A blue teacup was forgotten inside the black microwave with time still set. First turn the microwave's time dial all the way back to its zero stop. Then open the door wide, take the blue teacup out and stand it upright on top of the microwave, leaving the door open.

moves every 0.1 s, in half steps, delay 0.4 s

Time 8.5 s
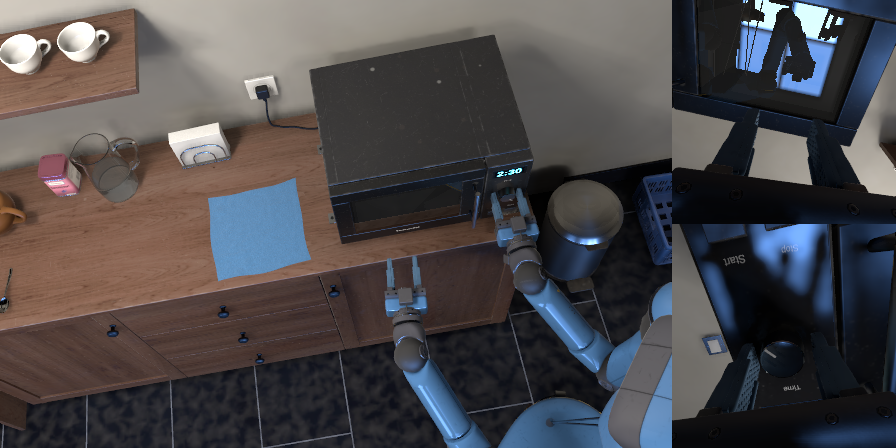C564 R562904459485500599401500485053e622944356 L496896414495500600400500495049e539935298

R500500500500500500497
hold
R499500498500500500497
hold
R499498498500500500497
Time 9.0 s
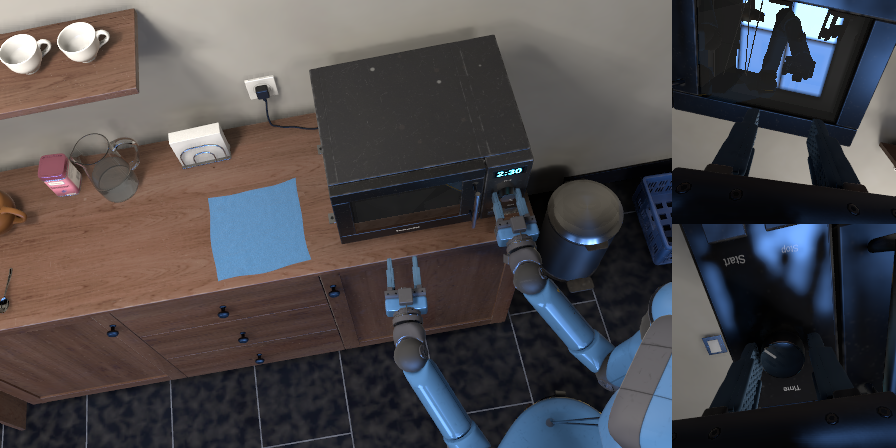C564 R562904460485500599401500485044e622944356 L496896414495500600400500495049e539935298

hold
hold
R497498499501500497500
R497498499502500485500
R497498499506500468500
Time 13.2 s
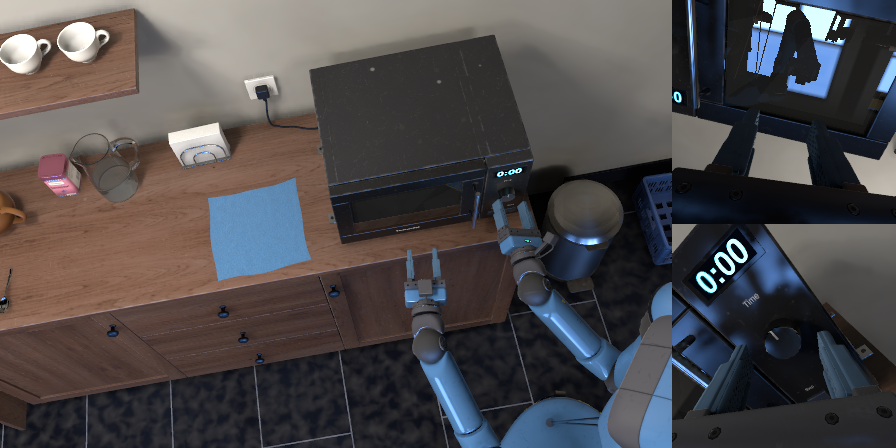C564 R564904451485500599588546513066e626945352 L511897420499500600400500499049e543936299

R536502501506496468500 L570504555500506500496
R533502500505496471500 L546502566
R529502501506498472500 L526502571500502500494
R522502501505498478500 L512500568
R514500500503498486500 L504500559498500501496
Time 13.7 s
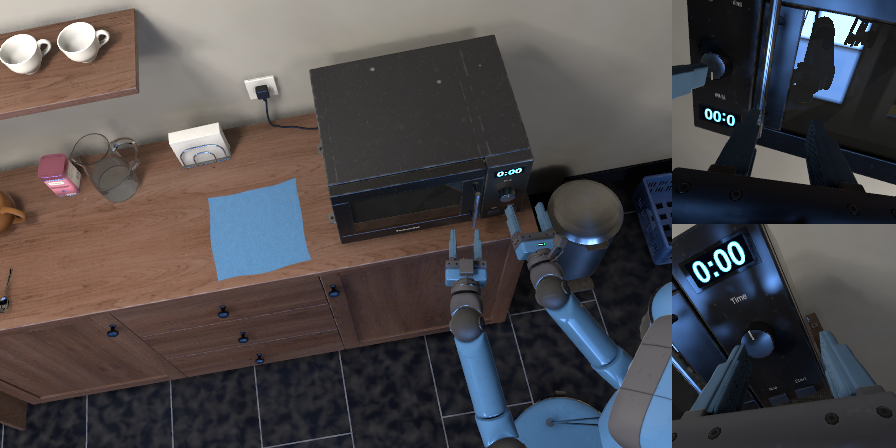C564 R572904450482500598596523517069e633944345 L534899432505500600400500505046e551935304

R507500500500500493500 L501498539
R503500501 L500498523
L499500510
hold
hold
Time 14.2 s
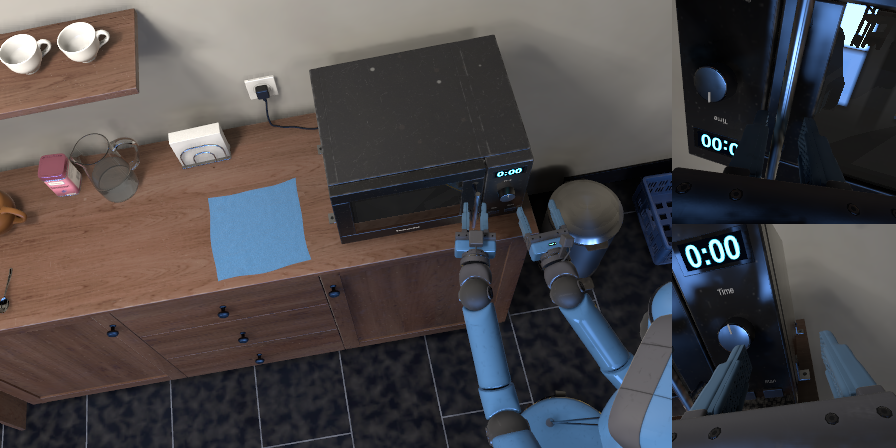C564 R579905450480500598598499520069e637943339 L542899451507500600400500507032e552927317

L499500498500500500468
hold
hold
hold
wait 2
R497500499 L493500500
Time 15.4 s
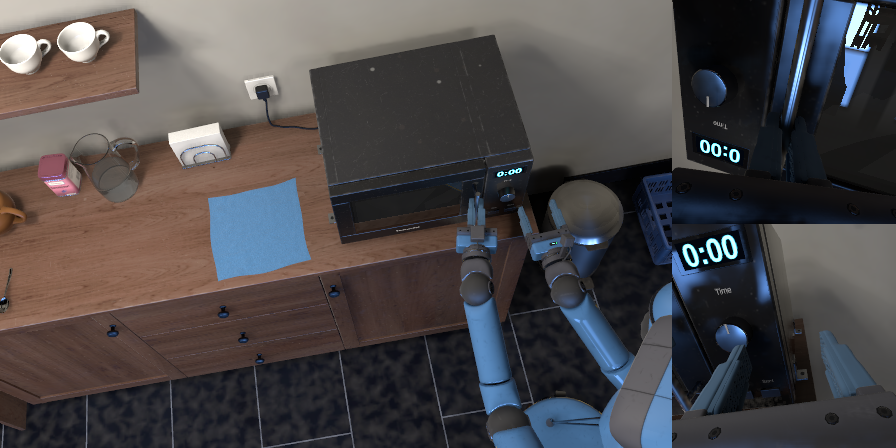C564 R579905450480500598598499520069e637943339 L543899453507500600400500507012e552926320

hold
L489498490500500500500
L487498475
R497500499 L483498447502500499500
L480498418
L474498398
L465498392502496499500
L456500393502496499500
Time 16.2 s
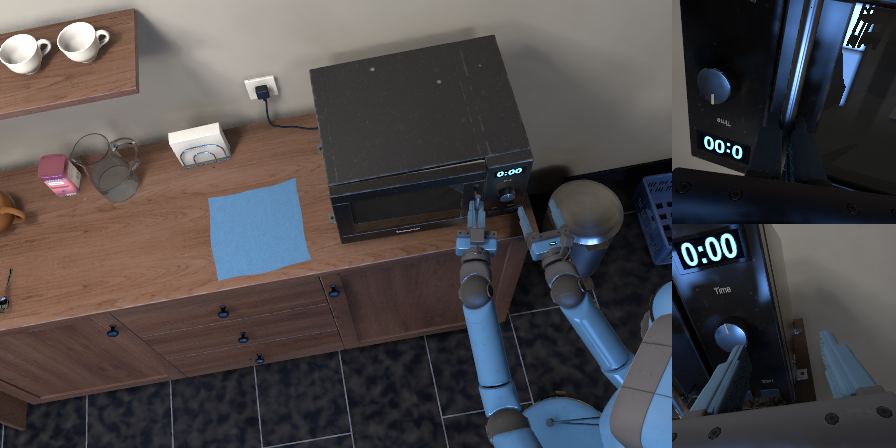C564 R579905451480500598598499520069e637943339 L543899450509500600400500509012e552927318

L450500394
L442500400500496500500
R496500500 L435500404500496500500
L427500409
L422500412
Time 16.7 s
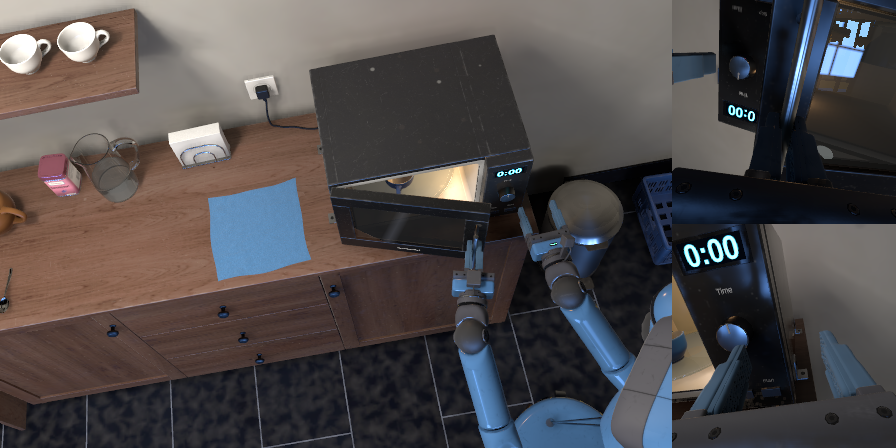C564 R579905450480500598598499520069e637943339 L539899421512500599401500512012e552938299

L414500419500494500500
L408500425500496500500
L404500433
L401500439
L396500447500496500500
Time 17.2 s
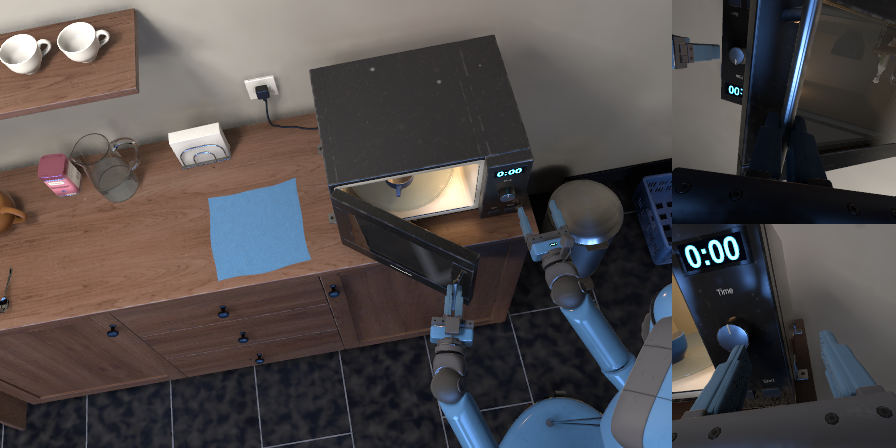C564 R579905450480500598598499520069e636943339 L526899396513500599401500513012e552943281

L392502452
L389502461500494500500
L388502468500496500500
L387502474
L387502481500498500500
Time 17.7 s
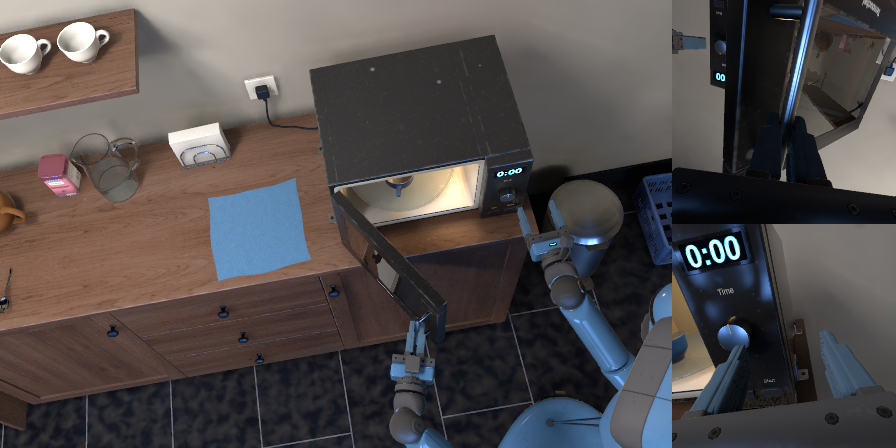C564 R579905450480500598598499520069e636943339 L501899373515500599401500515012e547943276

R498502504 L385502489
L386502496
L400502501
L414502506497498499500
L439502508
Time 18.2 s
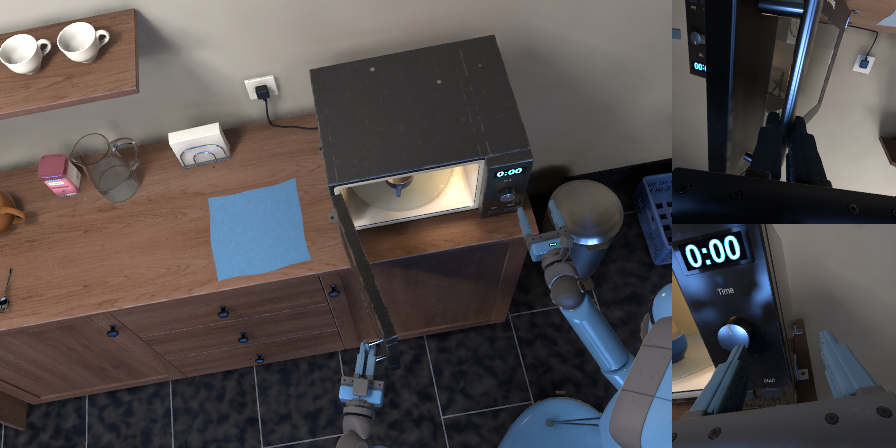C564 R579905450480500598598499520069e636943339 L472899363516499599401500516012e530938278

L464502506
L484502505
L494502506
hold
hold
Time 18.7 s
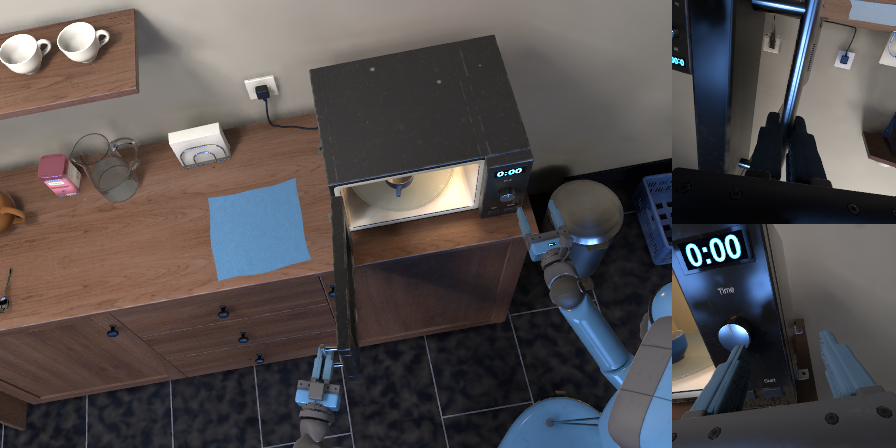C564 R579905450480500598598499520069e636943339 L450899362516499599401500516012e512928281

L499500503500500500500
hold
L501500502
hold
L500500500
hold
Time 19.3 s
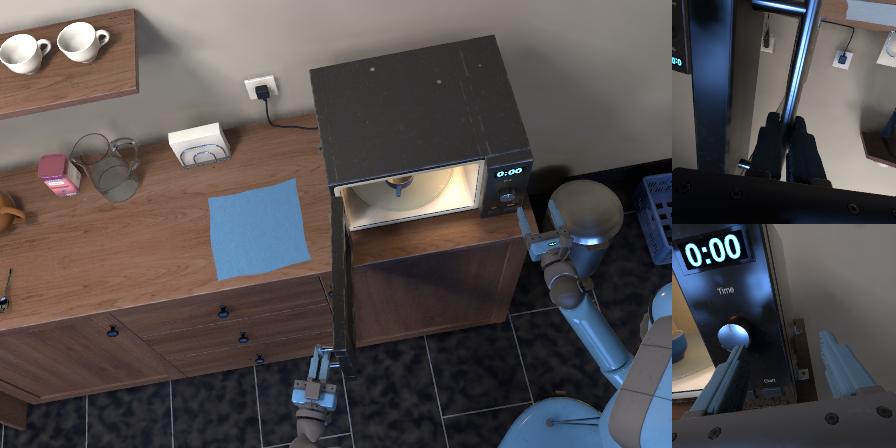C564 R579905450480500598598499520069e636943340 L448899362516499599401500516012e511927281

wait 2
R500500500500500500505 L500500500500500500524
R489502497
R474506493497500499514
R452510488496500500500 L498502489500498500500
R434512485494500501508 L495502477
R413514481493498500500 L490502450
R396514478492498498503 L485502420
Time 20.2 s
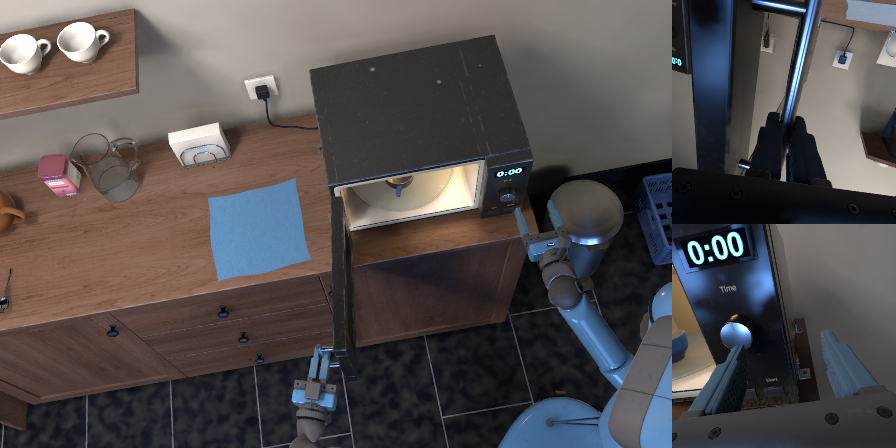C564 R577906450480501598598499520079e636943340 L448899362515499599401500515012e511927281

R387510475492498498500 L478504391
R384504474494496499500 L483500397500498500500
R391508488494496499500 L491498440
R396514503493498500500 L498500478
R398516510492498498500 L503500501
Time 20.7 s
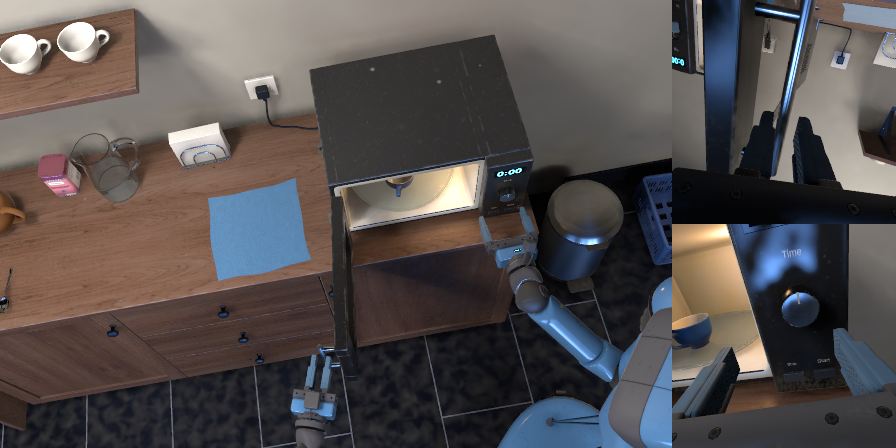C564 R555910447479507598598500521094e628945350 L447899352514500599401500514029e511928278

R398512510492498498500 L502500503
R404508513494498499500 L499498498
R412506522496496500500 L497498492
R428510547496496500500
R445512567494496499500
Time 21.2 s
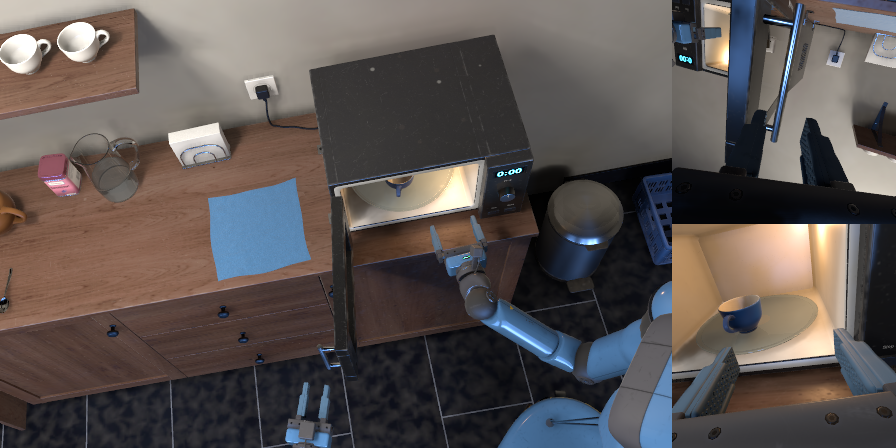C564 R525913445478513597598500522094e606942360 L445899341514500599401500514036e511928272

R459512570 L502500503
R468508562497498499500
R479504546497498499500
R489502528
R497502514
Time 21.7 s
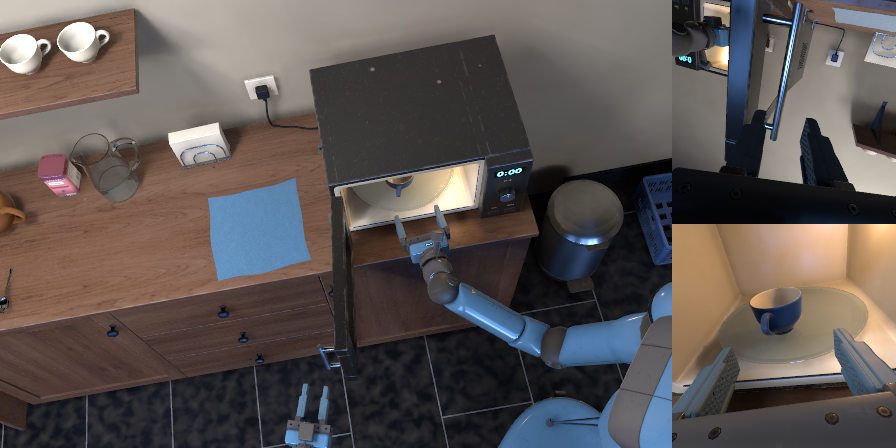C564 R504915456476517596597500524094e588935368 L445899340514500599401500514036e511928272

hold
hold
hold
hold
hold
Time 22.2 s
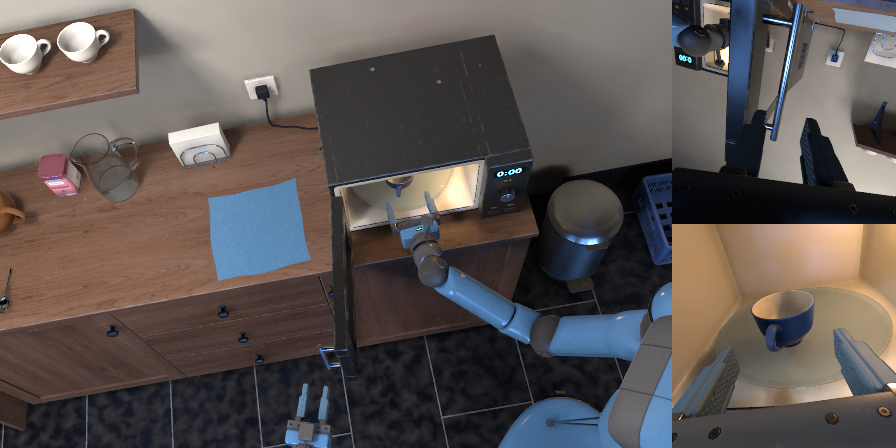C564 R500917465476519595597500525094e582930374 L445899340514500599401500514036e511928272

hold
R503498501
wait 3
R498506508494500499500
R494512520489500497500
R490518537486500497500
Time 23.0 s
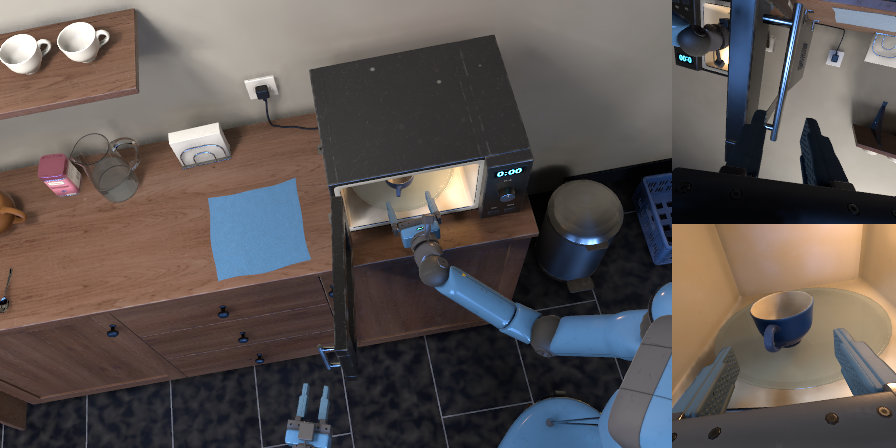C564 R500917465476519595597500525094e582930374 L445899340514500599401500514036e511928272

R488522548486500497500
R487518551489500497500
R488510548
R489506542497498499500
R491502539
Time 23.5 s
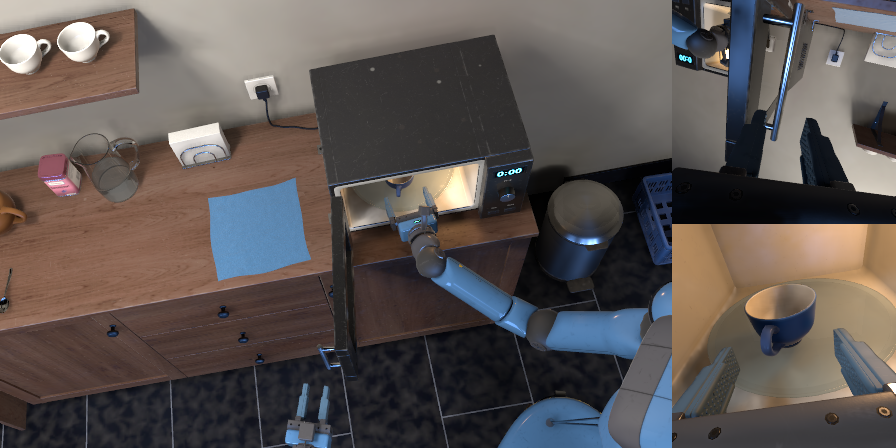C564 R499920471476527593597500525094e580928377 L445899340514500599401500514036e511928272

R493500535
R491500531
R494500525
R497498514
R499498506
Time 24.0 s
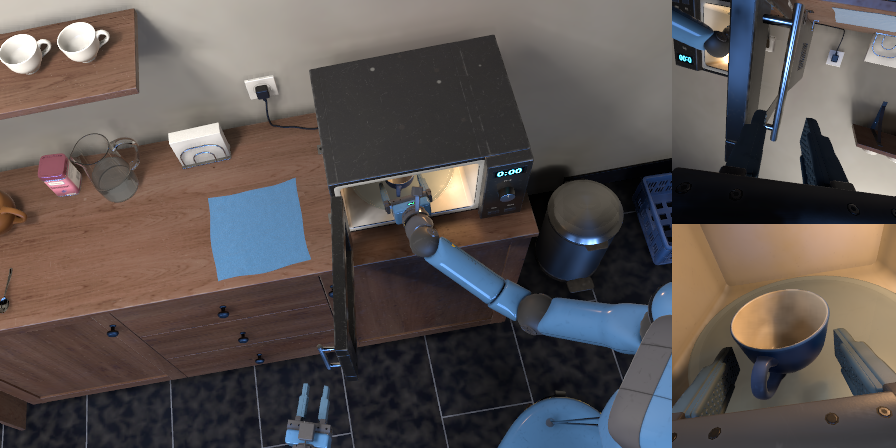C564 R496922483476531592597500525094e575921385 L445899340514500599401500514036e511928272

hold
hold
R500498500500500500495
hold
hold
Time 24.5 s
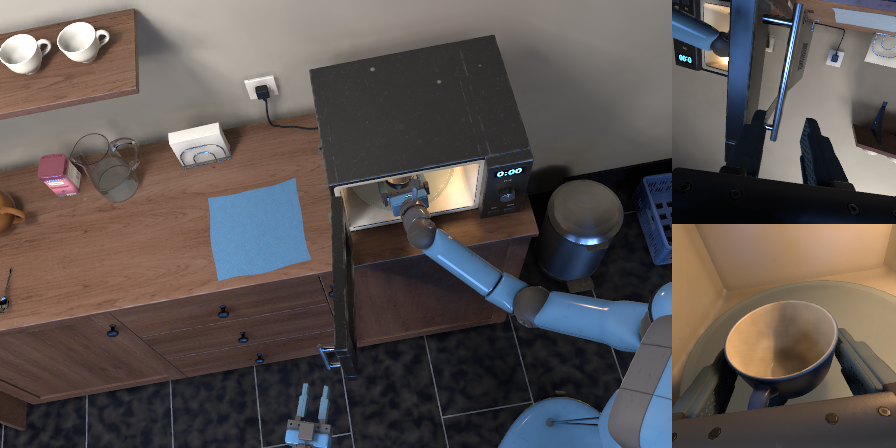C564 R494922488476531592597500525094e573918389 L445899340514500599401500514036e511928272

hold
R502500499500500500495
hold
R500500500500500500495
hold
R500500500500500500495
hold
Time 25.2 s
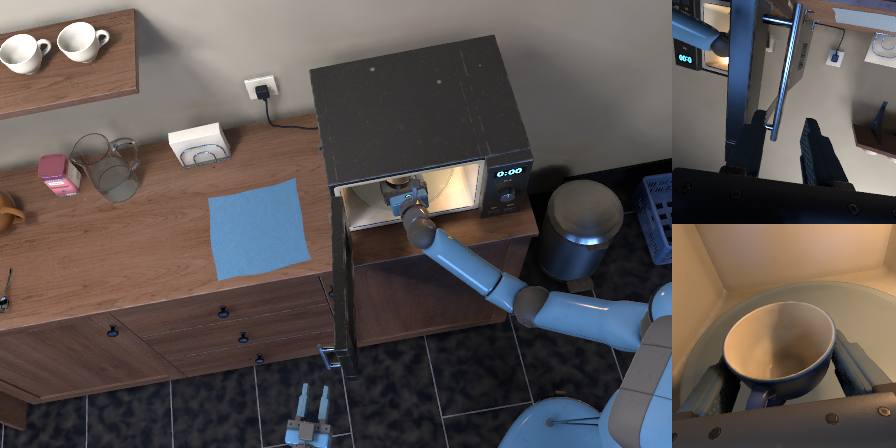C564 R494922488476531592597500525084e573918389 L445899340514500599401500514036e511928272

R500498500
R501492497
R501482494
R501476494
R501476494
R502484496
hold
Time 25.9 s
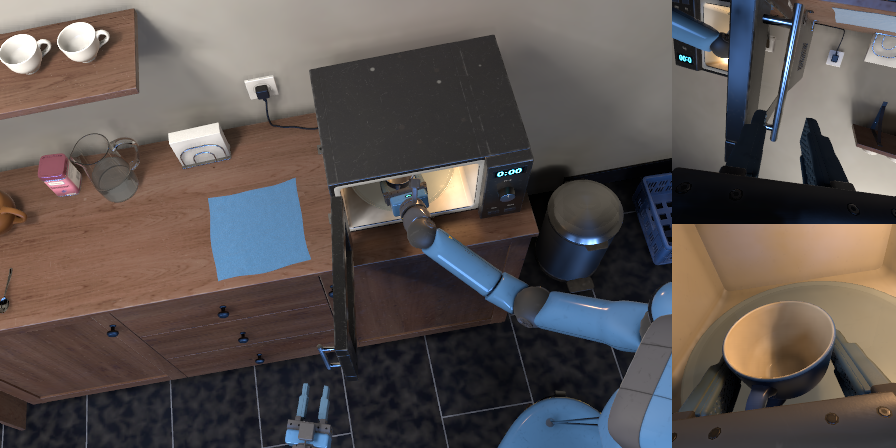C564 R494921488476531592597500525083e573918389 L445899340514500599401500514036e511928272

hold
hold
R503498489
R507498477
R514498463
R519496448
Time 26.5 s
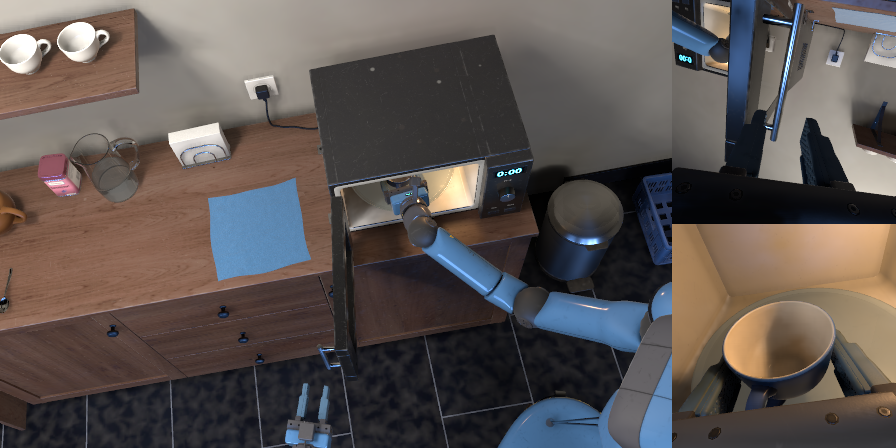C564 R495918487476531592597500525083e573918389 L445899340514500599401500514036e511928272

R525496430
R528494416
R527494408
R524492402
R521484405
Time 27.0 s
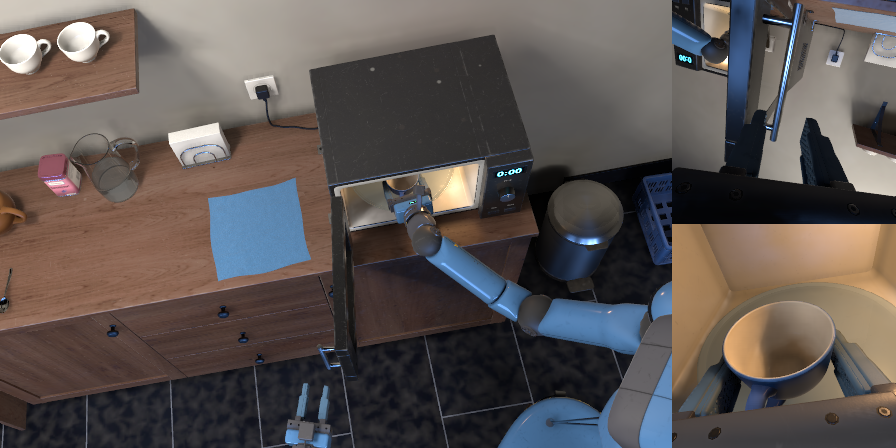C564 R497918479476531592597500526083e576923384 L445899340514500599401500514036e511928272

R517474414
R514458428
R510442444
R507424465
R503408482
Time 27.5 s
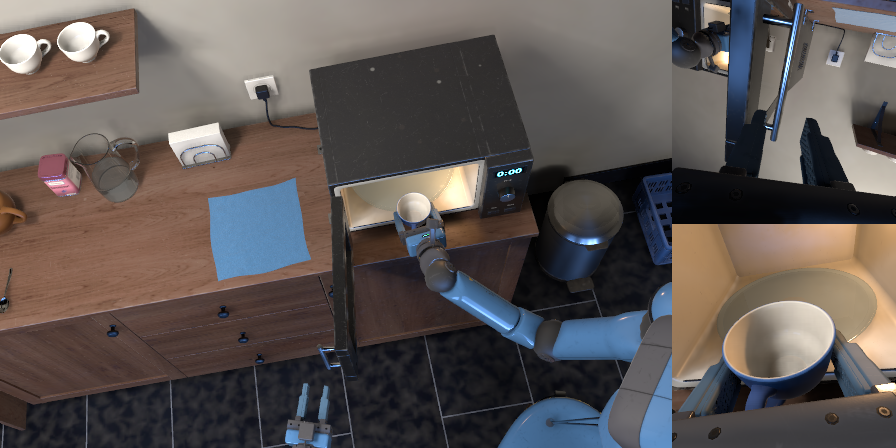C564 R504916454475531592597500526083e584932371 L445899340514500599401500514036e511928272

R499396491
R500392496
R501390497
R502392499
R500398504
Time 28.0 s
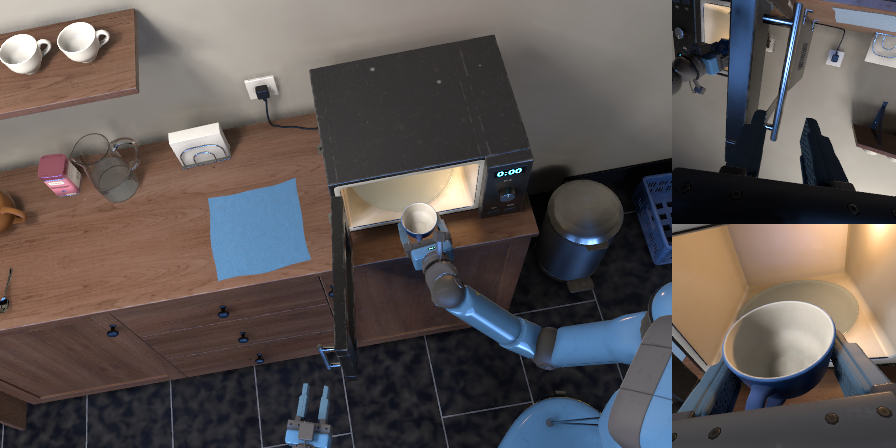C564 R506899441476531592597500525083e580930367 L445899340514500599401500514036e511928272

R499406513
R496424528501500502500
R494442546
R490462567
R486478584
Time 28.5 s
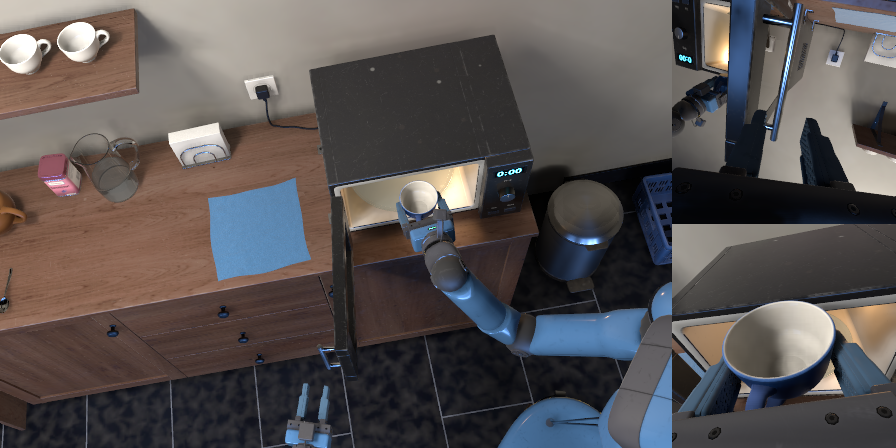C564 R506870441476531592597500525083e564917372 L445899340514500599401500514036e511928272

R484490595
R484498599
R485504597
R485506589
R487510574
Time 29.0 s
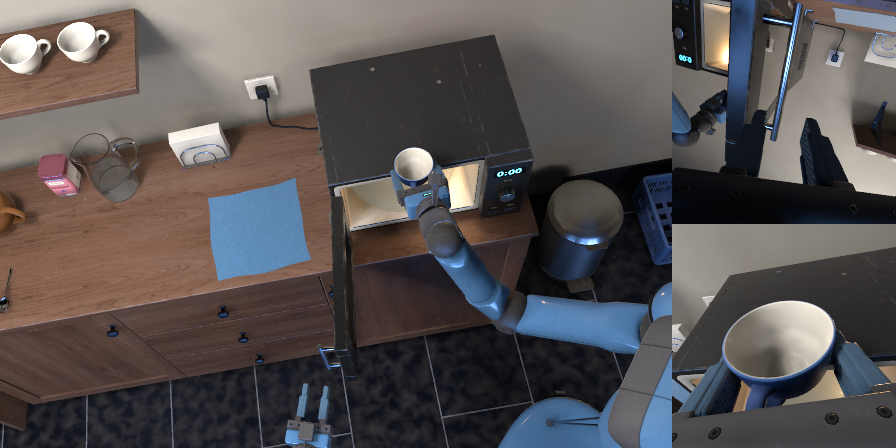C564 R504856456476531592597500525083e557905383 L445899340514500599401500514036e511928272

R491516557
R494522539
R497524521
R498520508
R501514502
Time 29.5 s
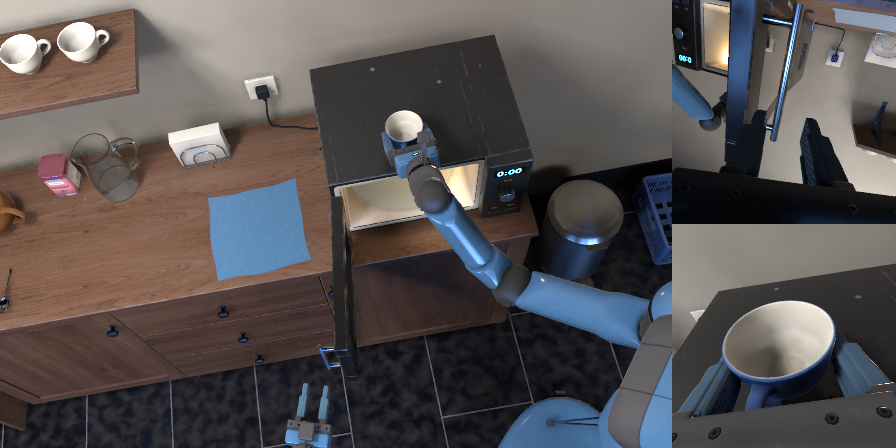C564 R499857481476531592597500525083e559897396 L445899340514500599401500514036e511928272

R502508499
R502504499
hold
hold
R500498500500500500500
